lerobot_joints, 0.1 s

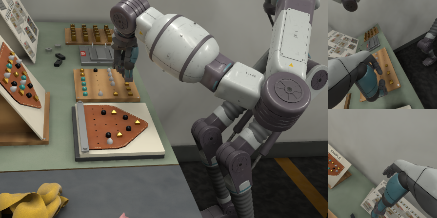R joints 109 36 -40 104 54 -111 43, 773 -186 1200, 0 0 -100, 100 0 0, 119, tips 21 -14 152, 30 130 154, 6 130 155. L joints 70 46 -40 119 85 -86 -40, 572 127 839, 1 5 -100, 10 99 5, 8, tips 24 -38 133, 26 -78 135, 9 -54 93. Torso joints 376. Camera 1036 1355 1357, -40 -81 -42, -91 41 8
{"right_j1.pos": 108.7, "right_j2.pos": 36.1, "right_j3.pos": -39.5, "right_j4.pos": 104.1, "right_j5.pos": 54.0, "right_j6.pos": -110.8, "right_j7.pos": 43.3, "right_grip.pos": 100, "right_thumb_x.pos": 21.3, "right_thumb_y.pos": -13.6, "right_thumb_z.pos": 151.9, "right_index_x.pos": 29.9, "right_index_y.pos": 129.6, "right_index_z.pos": 153.6, "right_middle_x.pos": 5.7, "right_middle_y.pos": 130.2, "right_middle_z.pos": 154.5, "left_j1.pos": 69.7, "left_j2.pos": 45.6, "left_j3.pos": -39.5, "left_j4.pos": 118.7, "left_j5.pos": 85.4, "left_j6.pos": -85.9, "left_j7.pos": -40.1, "left_grip.pos": 7, "left_thumb_x.pos": 23.6, "left_thumb_y.pos": -37.8, "left_thumb_z.pos": 133.4, "left_index_x.pos": 26.2, "left_index_y.pos": -77.9, "left_index_z.pos": 135.3, "left_middle_x.pos": 8.7, "left_middle_y.pos": -54.4, "left_middle_z.pos": 92.9, "t1.pos": 375.8}

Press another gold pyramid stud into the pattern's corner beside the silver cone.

{"right_j1.pos": 108.7, "right_j2.pos": 36.1, "right_j3.pos": -39.5, "right_j4.pos": 104.1, "right_j5.pos": 54.0, "right_j6.pos": -110.8, "right_j7.pos": 43.3, "right_grip.pos": 100, "right_thumb_x.pos": 21.2, "right_thumb_y.pos": -13.5, "right_thumb_z.pos": 151.9, "right_index_x.pos": 30.0, "right_index_y.pos": 129.5, "right_index_z.pos": 153.6, "right_middle_x.pos": 5.7, "right_middle_y.pos": 130.2, "right_middle_z.pos": 154.5, "left_j1.pos": 69.9, "left_j2.pos": 42.0, "left_j3.pos": -42.2, "left_j4.pos": 121.4, "left_j5.pos": 81.7, "left_j6.pos": -85.4, "left_j7.pos": -34.9, "left_grip.pos": 7, "left_thumb_x.pos": 23.7, "left_thumb_y.pos": -37.8, "left_thumb_z.pos": 133.4, "left_index_x.pos": 26.2, "left_index_y.pos": -77.1, "left_index_z.pos": 135.2, "left_middle_x.pos": 8.8, "left_middle_y.pos": -54.5, "left_middle_z.pos": 92.8, "t1.pos": 375.8}
